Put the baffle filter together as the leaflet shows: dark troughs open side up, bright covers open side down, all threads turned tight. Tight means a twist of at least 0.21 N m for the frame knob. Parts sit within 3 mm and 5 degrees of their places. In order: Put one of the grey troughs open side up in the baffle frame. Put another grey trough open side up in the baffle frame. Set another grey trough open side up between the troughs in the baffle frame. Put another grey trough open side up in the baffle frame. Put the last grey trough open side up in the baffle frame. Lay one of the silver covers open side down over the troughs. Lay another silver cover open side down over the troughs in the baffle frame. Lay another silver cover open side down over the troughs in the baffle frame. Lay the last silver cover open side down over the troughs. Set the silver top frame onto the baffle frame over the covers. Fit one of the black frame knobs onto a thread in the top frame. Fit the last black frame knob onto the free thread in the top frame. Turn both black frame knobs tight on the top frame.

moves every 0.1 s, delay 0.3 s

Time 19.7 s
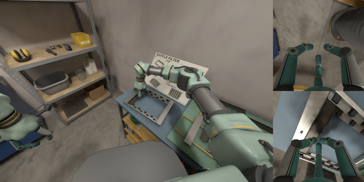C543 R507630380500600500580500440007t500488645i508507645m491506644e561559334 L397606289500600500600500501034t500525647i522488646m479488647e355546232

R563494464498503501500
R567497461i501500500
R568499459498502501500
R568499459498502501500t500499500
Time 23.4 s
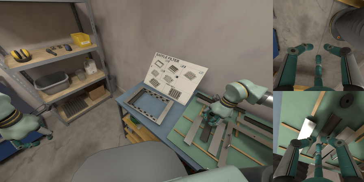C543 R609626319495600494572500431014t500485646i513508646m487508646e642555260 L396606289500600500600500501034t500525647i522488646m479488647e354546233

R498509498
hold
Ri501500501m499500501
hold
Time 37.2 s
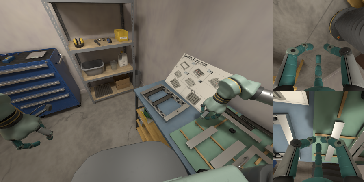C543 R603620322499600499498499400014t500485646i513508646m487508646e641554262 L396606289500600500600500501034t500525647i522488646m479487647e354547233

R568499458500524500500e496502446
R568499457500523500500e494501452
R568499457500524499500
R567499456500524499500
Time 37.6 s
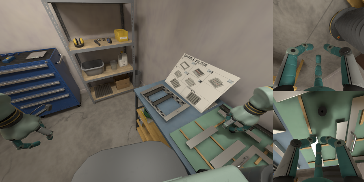C543 R628620306499600499468499405014t500485646i513508646m487508646e643555238 L396606289500600500600500501034t500525647i522488646m479487647e354547233

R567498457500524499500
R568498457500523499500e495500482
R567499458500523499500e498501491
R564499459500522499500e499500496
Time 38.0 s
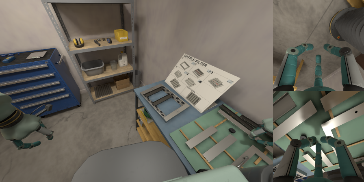C543 R652621291498600500442499419014t500485646i513508646m487508646e640556222 L396606289500600500600500501034t500525647i522488646m479487647e354547233

R557499463500520499500e501500503
R550498467500517499500e503501508
R538500475499514499500
R528504481499510499500
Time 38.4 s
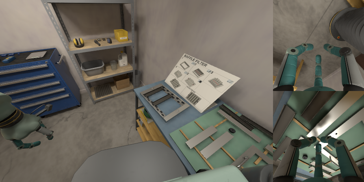C543 R677620276499600500421499439014t500485646i513508646m487508646e639555218 L396606290500600500600500501034t500525647i522488646m479487647e354547233

R517509489500506499500
R509513493500503499500
R503512496
R501508498
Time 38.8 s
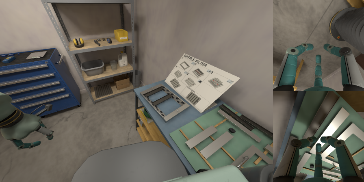C543 R692621266499600500411499455014t500485646i513507646m487508646e640555221 L396606290500600500600500501034t500525647i522488646m479487647e354547233

hold
hold
hold
hold
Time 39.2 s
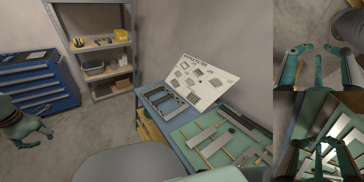C543 R695626265499600500410499457014t500485646i513507646m487508646e640558222 L396606290500600500600500501034t500525647i522488646m479487647e354547233

hold
R498498499
hold
R498498499
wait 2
R500506495500501500500
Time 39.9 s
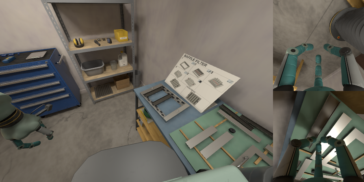C543 R694626265500600500410500457014t500485646i513507646m487508646e640558222 L396606290500600500600500501034t500525647i522488646m479487647e354547233

R501513490
R501519487
R501520488
R501519492
R500516496
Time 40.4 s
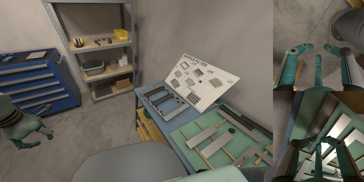C543 R695628264500600500409500458014t500485646i513507646m487508646e640559221 L396606290500600500600500501034t500525647i522488646m479487647e354547233

R499510499e499511501
Re499508500
R499501499t500499501
R499501499500500500500
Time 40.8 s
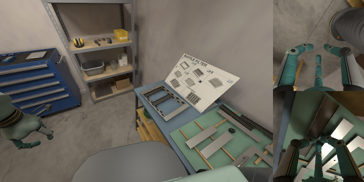C543 R695636261499600500409499458014t500485646i513507646m487508646e639562221 L396606290500600500600500501034t500525647i522488646m479487647e354547233

hold
hold
Rt500502501i497498500m503498500
Rt500503501i496498500m504497500
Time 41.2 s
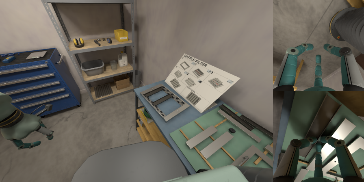C543 R695636261500600500409500458013t500486646i513507646m487508646e640564221 L396606290500600500600500501034t500525647i522488646m479487647e354547233

Rt500504501i496497500m504497500
Rt500504500i496497500m504497500
Rt500499500i496497500m505498500
Ri497498500m505497500
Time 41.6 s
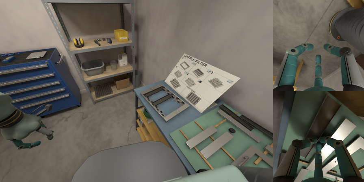C543 R695636261501600500409501458009t500487646i511506647m489506647e639564220 L396606290500600500600500501034t500525647i522488646m479487647e354547233

Rt500507497i492495495m508495495
Rt500519490i478487483m521487483
Rt500529481i467482468m532482468
Rt500530479i466480464m534480464
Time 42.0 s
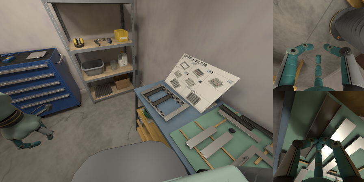C543 R695636261501600500409501458003t500488646i507504647m494504648e639564220 L396606290500600500600500501034t500525647i522488646m479487647e354547233

R499500498i466480465m533480465
R499495498t500528480
R499488499
R497474501
R493463503500498500500
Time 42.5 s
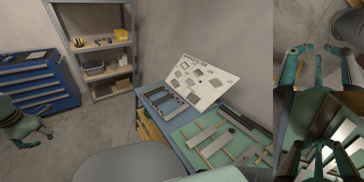C543 R695636261500600500409500458000t500492645i505504646m496504646e639564220 L396606290500600500600500501034t500525647i522488646m479487647e354547233

R483461508500495500500
R471466514500492500500
R456478523500487500500
R445487531500484500500e495497487
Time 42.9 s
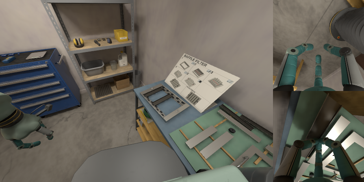C543 R694628262500600500410500457000t500492645i505504646m496504646e639560219 L396606290500600500600500501034t500525647i522488646m479487647e354547233

R437495537501481501500
R433497540501480501500
R432498541500480501500
R432498542500480500500e506502520
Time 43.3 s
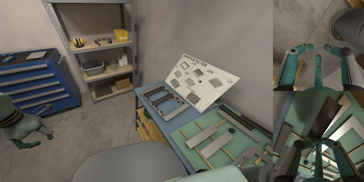C543 R678620271501600500418500443000t500492645i505504646m496504646e638554214 L396606290500600500600500501034t500525647i522488646m479487647e354547233

R433499544500480500500e508505528
R433499544501480501500
R434498545501480501500
R435498545500480501500
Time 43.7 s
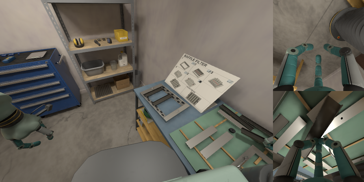C543 R654620286501600500435500424000t500492645i505504646m496504646e639555217 L396606290500600500600500501034t500525647i522488646m479487647e354547233

R436498546500480500500
R436498547500480501500
R437498548501479501500
R437498549501479501500
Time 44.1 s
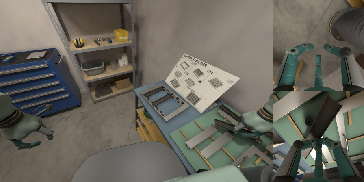C543 R633620301500600500453500412000t500492645i505504646m496504646e642555231 L396606290500600500600500501034t500525647i522488646m479487647e354547233

R438498550500480500500
R439498551500480500500
R440498552500480500500e474497578 Le500500500
R441498553501480500500e468496575
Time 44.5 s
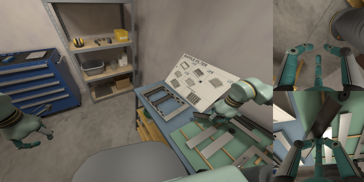C543 R608620321500600500481500402000t500492645i505504646m496504646e642554256 L396606289500600500600500501034t500525647i522488646m479487647e354547233

R442497553501480500500e461494572
R443498553501480500500
R444498555501480501500
R445498556501480501500
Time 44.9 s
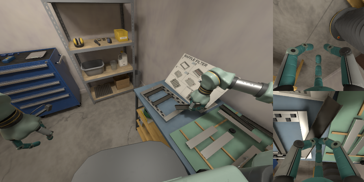C543 R586620340500600500505500400000t500492645i505504646m496504646e634554284 L396606289500600500600500501034t500525647i522488646m479487647e354547232

R448498555501481500500
R452498551501482500500
R459499544501484500500
R467502537501487500500
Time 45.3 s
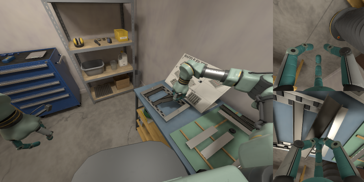C543 R569620358500600500527500404000t500492645i505504646m496504646e617552307 L396606289500600500600500501034t500525647i522488646m479487647e354547232

R477508527501491500500
R485515518501494500500
R493519509500496500500
R497519504
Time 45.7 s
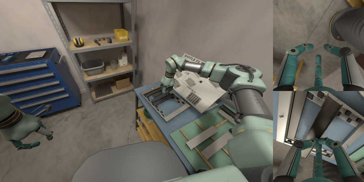C543 R552621376500600500548500412000t500492645i505504646m496504646e599552322 L397606289500600500600500501034t500525647i522488646m479487647e355547232

R500516501
R500512499
R500507499
R500505499
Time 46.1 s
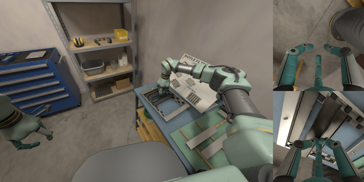C543 R549627380500600499552499414000t500492645i505504646m496504646e592556325 L397606289500600500600500501034t500525647i522488646m479487647e354547232

R501504499
R501504499
R501503499
hold
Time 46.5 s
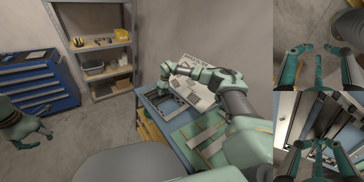C543 R549631380500600500552500415000t500492645i505504646m496504646e591558326 L397606289500600500600500501034t500525647i522488646m479487647e354547232

hold
hold
hold
hold
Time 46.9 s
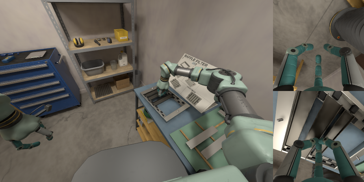C543 R549632380500600500552500414000t500492645i505504646m496504646e591559326 L397606289500600500600500501034t500525647i522488646m479487647e354547232

R502499499
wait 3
R502503499501500500500
R502506500502501499500
R503509501503501498500
R502508501
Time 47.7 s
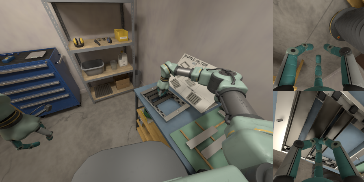C543 R549632380500600500552500415000t500492645i505504646m496504646e591559326 L397606289500600500600500501034t500525647i522488646m479487647e354547232

R500505499502500499500
R498502498
R498501497500500501500
R500502498499500502500
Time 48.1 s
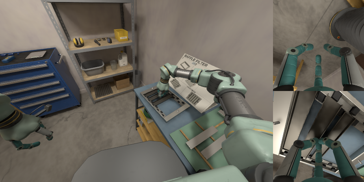C543 R550635381502600502551501414000t500492645i505504646m496504646e591561325 L397606289500600500600500501034t500525647i522488646m479487647e354547232

R501502499498500503500
R501502499498500503500
hold
hold
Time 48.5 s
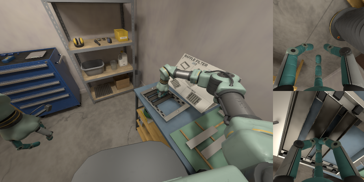C543 R549637381501600503551502414000t500492645i505504646m496504646e592561325 L397606289500600500600500501034t500525647i522488646m479487647e354547232

hold
R501499499t500515491i481488485m519488485
Rt500499500i499500500m501500500
Rt500499500i501501500m499501500
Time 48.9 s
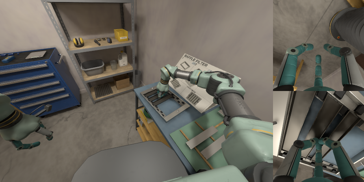C543 R549638381499600501551501414000t500492645i505504646m496504646e592562325 L397606289500600500600500501034t500525647i522488646m479487647e354547232

Rt500498500i502501500m498501500
Rt500497499i502501499m497501499
Ri503501499
Rt500497500
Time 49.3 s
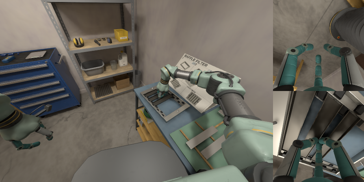C543 R549638381499600501551501414002t500490646i507505646m494505647e592562325 L397606289500600501600500501034t500525647i522488646m479487647e354547232

hold
R500496499
R500492499t500498500
R501482498t500499501i502501501m497501501
R503469497500501500500t500500501m496501501
